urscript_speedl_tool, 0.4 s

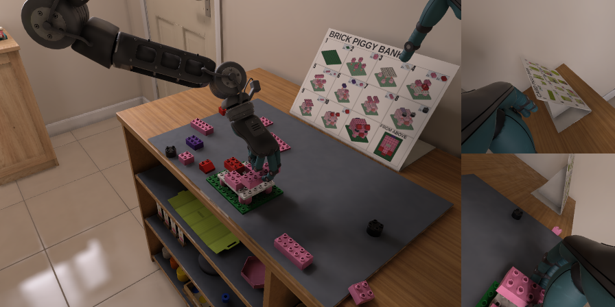R 66 520 664, 0 100 1, 62 0 -78, 26, tips 16 24 124, 23 65 125, 7 64 125, -10 43 56. L 313 207 515, 0 100 0, -60 0 80, 96, tips 15 12 123, 21 -106 124, 4 -106 125, -13 -107 122. Base. Camera 614, -1 58 82, 100 1 0

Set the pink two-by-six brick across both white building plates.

speedl(in_tool([-0.019, -0.017, 0.004, 0.00, 0.02, 0.12]), a=5) # right
rq_move(226) # right
set_thumb([0.000, 0.000, 0.000]) # right
set_index([0.000, 0.000, 0.000]) # right
set_middle([0.000, 0.000, 0.000]) # right
set_ring([0.000, 0.000, 0.000]) # right
speedl(in_tool([0.000, 0.000, 0.000, 0.00, 0.00, 0.00]), a=5) # left
rq_move(0) # left
set_thumb([0.000, 0.000, 0.000]) # left
set_index([0.000, 0.000, 0.000]) # left
set_middle([0.000, 0.000, 0.000]) # left
set_ring([0.000, 0.000, 0.000]) # left
set_base([0.000, 0.000, 0.000])
